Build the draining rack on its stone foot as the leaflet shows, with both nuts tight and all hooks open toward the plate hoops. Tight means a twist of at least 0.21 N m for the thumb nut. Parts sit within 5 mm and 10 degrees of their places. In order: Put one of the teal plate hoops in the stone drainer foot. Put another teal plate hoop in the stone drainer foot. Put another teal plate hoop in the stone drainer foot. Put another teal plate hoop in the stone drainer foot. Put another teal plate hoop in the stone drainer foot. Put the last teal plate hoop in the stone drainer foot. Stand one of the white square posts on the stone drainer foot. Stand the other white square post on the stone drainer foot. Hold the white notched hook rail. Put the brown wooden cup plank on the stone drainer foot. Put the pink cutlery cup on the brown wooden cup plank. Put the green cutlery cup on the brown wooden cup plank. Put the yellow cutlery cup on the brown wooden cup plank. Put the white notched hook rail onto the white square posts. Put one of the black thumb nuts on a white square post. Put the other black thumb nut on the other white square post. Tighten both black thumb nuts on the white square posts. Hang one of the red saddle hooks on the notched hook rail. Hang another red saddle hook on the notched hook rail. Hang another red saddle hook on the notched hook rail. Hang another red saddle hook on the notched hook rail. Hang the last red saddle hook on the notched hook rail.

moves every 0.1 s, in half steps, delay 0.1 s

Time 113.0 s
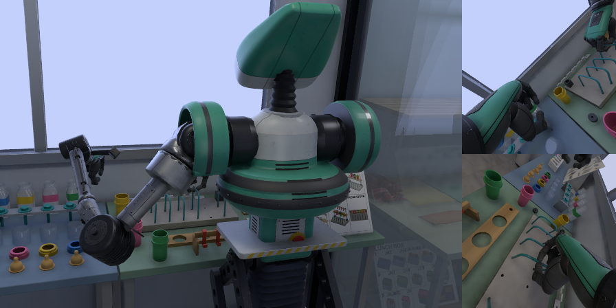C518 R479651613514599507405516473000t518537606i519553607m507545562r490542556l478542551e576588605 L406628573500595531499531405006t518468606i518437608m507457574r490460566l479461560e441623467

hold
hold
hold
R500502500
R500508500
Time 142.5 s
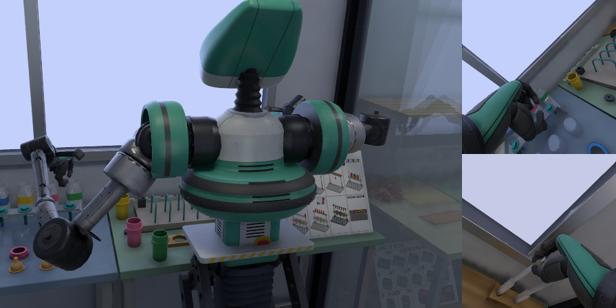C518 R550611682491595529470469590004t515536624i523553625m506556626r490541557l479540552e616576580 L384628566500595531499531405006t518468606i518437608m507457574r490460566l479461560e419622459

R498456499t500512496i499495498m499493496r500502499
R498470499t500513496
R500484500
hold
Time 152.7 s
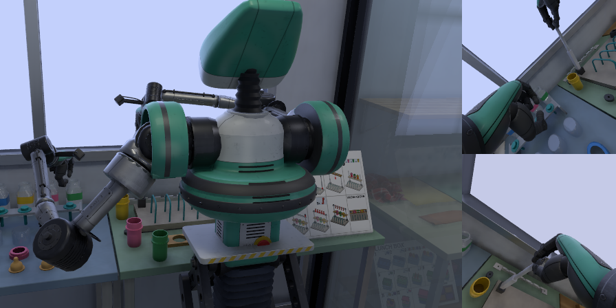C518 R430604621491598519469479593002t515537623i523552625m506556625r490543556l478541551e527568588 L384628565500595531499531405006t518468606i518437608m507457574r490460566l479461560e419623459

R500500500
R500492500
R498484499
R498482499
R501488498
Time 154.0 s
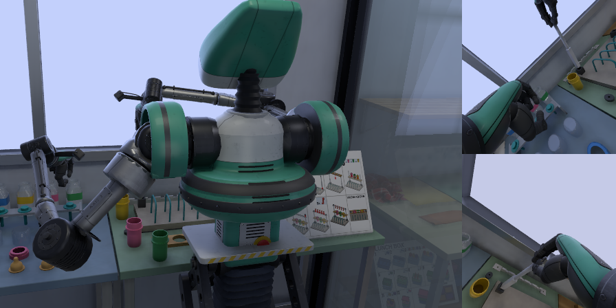C518 R430601621492598519469480593002t515537623i523552625m506556625r490543556l478541551e527566588 L384628566500595531499531405006t518468606i518437608m507457574r490460566l479461560e419623459

hold
R501504498
R503508497
R502510499
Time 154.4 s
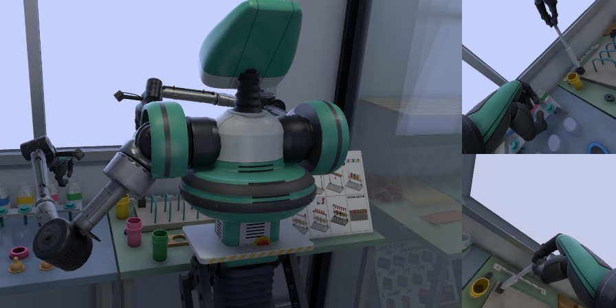C518 R430602620492598519469480593002t515537623i523552625m506556625r490543556l478541551e527567588 L384628566500595531499531405006t518468606i518437608m507457574r490460566l479461560e419623460

R502508501
R502510501
R502510501
R500508500
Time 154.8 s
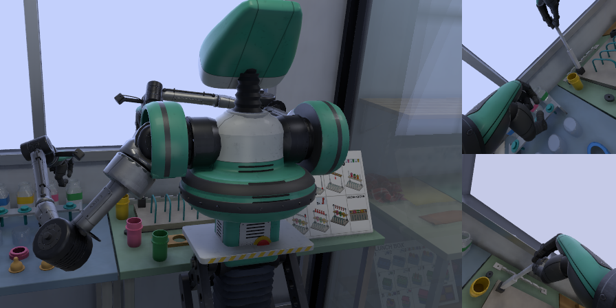C518 R430604621492598519469479593002t515537623i523552625m506556625r490543556l478541551e528568589 L384628566500595531499531405006t518468606i518437608m507457574r490460566l479461560e419623460

R500508500
R498510499
hold
R500508500
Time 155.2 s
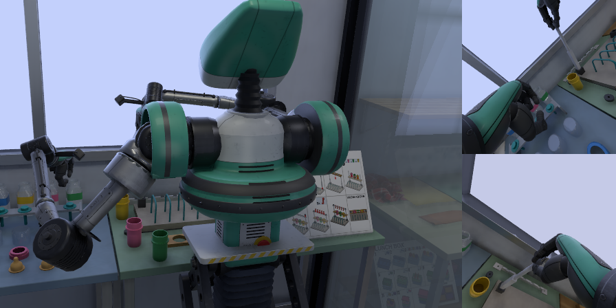C518 R430604621491598519469479593002t515537623i523552625m506556625r490543556l478541551e528568588 L384628565500595531499531405006t518468606i518437608m507457574r490460566l479461560e419623459

R500508500
hold
R500504500
R500500500
R500494500
R500486500
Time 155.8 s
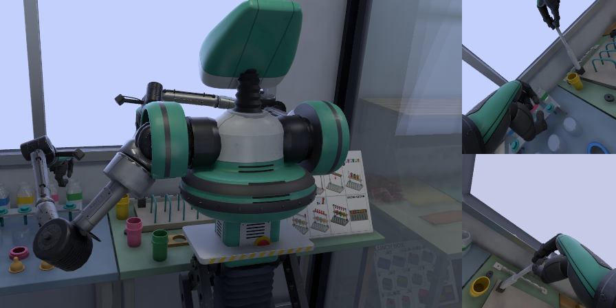C518 R430604621492598519469479593002t515537623i523552625m506556625r490543556l478541551e528568589 L384628566500595531499531405006t518468606i518437608m507457574r490460566l479461560e419623459

R500484500
R500486500
hold
hold
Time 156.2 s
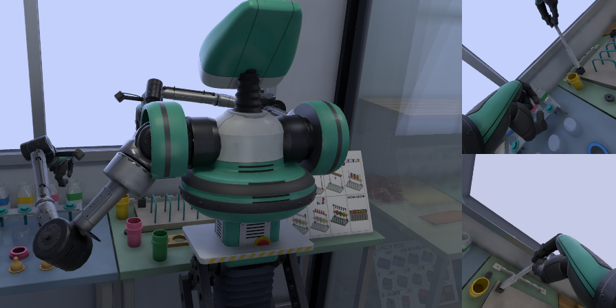C518 R430601621492598519469480593002t515537623i523552625m506556625r490543556l478541551e527567588 L384628566500595531499531405006t518468606i518437608m507457574r490460566l479461560e419623459

hold
hold
hold
R501498498
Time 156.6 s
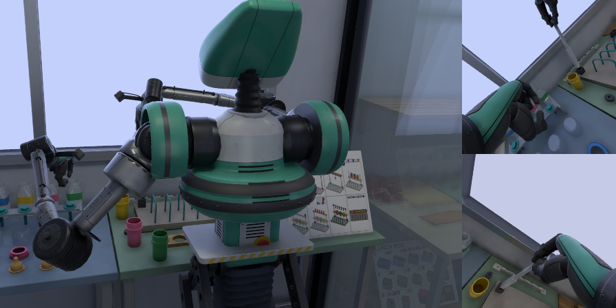C518 R430601621492598519469480593002t515537623i523552625m506556625r490543556l478541551e527567588 L384628566500595531499531405006t518468606i518437608m507457574r490460566l479461560e419623459

hold
hold
R500504500
R500508500
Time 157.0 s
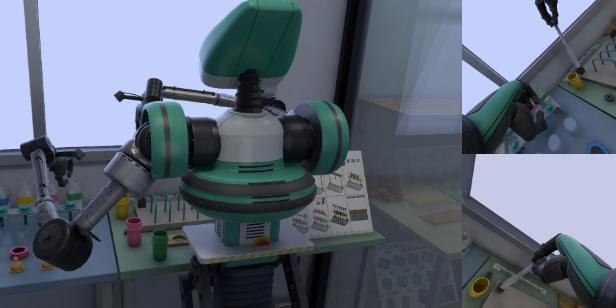C518 R430601621492598519469479593002t515537623i523552625m506556625r490543556l478541551e527567588 L384628566500595531499531405006t518468606i518437608m507457574r490460566l479461560e419623460

R502510501
R502508501
R501508502
R501508502
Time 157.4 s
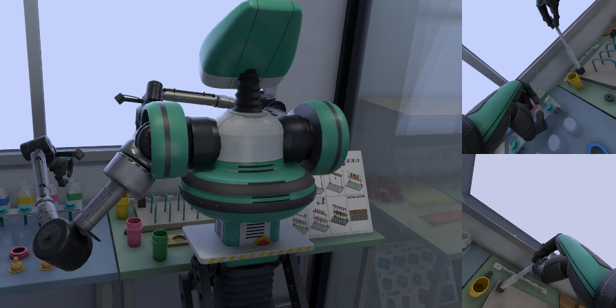C518 R430603621492598519469480593002t515537623i523552625m506556625r490543556l478541551e528568588 L384628566500595531499531405006t518468606i518437608m507457574r490460566l479461560e419623460

R502508501
R501508498
hold
Rt502511497m499491496
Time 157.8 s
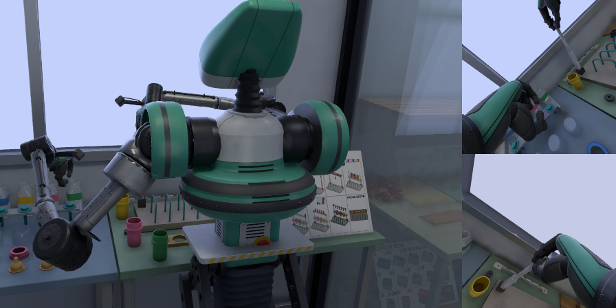C518 R430605621492598519469480593002t515537623i523552625m506556625r490543556l478541551e528569589 L384628566500595531499531405006t518468606i518437608m507457574r490460566l479461560e419623460

hold
hold
R499502502
R498506501
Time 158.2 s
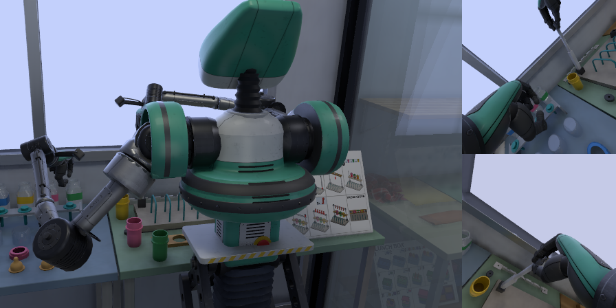C518 R430605621492598519469479593002t515537624i523552625m505556625r490543556l478541551e528569589 L384628566500595531499531405006t518468606i518437608m507457574r490460566l479461560e419623460

R497514503498500499500e499500498
R497520503
R497522503499500498500
R498526501
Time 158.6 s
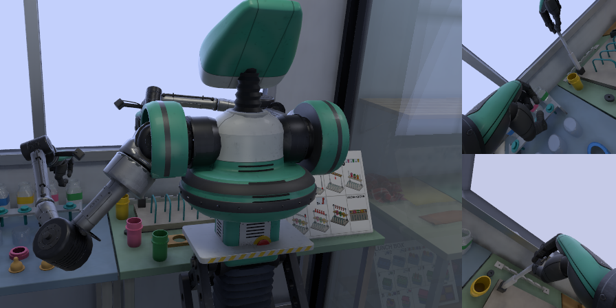C518 R429609621492598518469481593002t515537624i523552625m505556625r490543556l478541551e527569588 L384628566500595531499531405006t518468606i518437608m507457574r490460566l479461560e419622459

R500520500
R502514501
R502506501
R500502500
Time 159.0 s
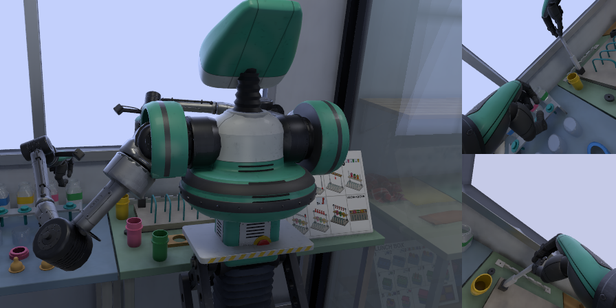C518 R429612622493598518468481593002t515537624i523552625m505556625r490543556l478541551e526571588 L384628566500595531499531405006t518468606i518437608m507457574r490460566l479461560e419622459

Rt500511496
hold
Rt500508497i499497499m500494497
Rt500503499i500499499m500498499
Rt500499500i500501500m500501500
Rt500499500i500501500m500501500
Rt500498500i500502500m500502500
Rt500498500i500503500m500502500
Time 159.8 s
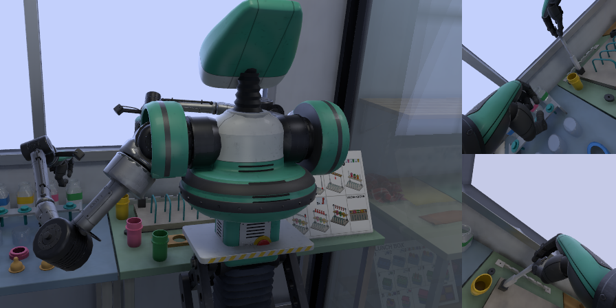C518 R429612622493598518468481593005t515535624i524554625m505558625r490543556l478541551e526572588 L384628566500595531499531405006t518468606i518437608m507457574r490460566l479461560e419622459

Rt500494500i500508500m500506500r500499501l500499501
Rt500489501i500514501m500511500r500497503
Ri500513501m501510500r500498506l501498505
Rl501499504
